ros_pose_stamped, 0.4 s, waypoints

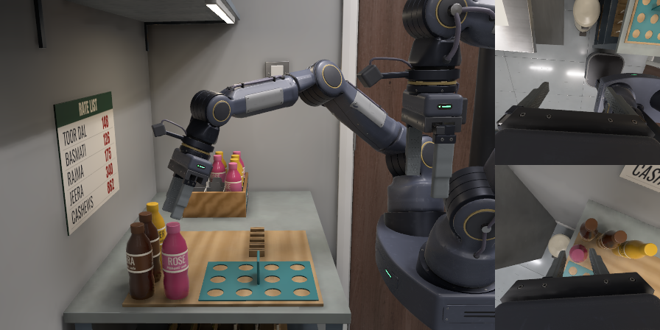R 641 125 202, 37 21 -91, 49 -87 0, 45. L 218 382 335, 0 0 -100, 0 -100 0, 110. Base. Camera 437 1048 510, 5 -97 -23, -100 -5 -2
right_pose: {position: {x: 0.6405, y: 0.1250, z: 0.2024}, orientation: {x: -0.944, y: -0.248, z: -0.208, w: 0.054}}
right_gripper: {position: 0.0448}
left_pose: {position: {x: 0.2179, y: 0.3825, z: 0.3354}, orientation: {x: 1.000, y: 0.000, z: -0.001, w: 0.000}}
left_gripper: {position: 0.1100}
base: {forward: 0.0000, left: 0.0000, turn_left: 0.000}

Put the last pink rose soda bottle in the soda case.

right_pose: {position: {x: 0.6411, y: 0.1241, z: 0.1643}, orientation: {x: -0.944, y: -0.248, z: -0.209, w: 0.055}}
left_pose: {position: {x: 0.2180, y: 0.3823, z: 0.3354}, orientation: {x: 1.000, y: 0.000, z: -0.001, w: 0.000}}
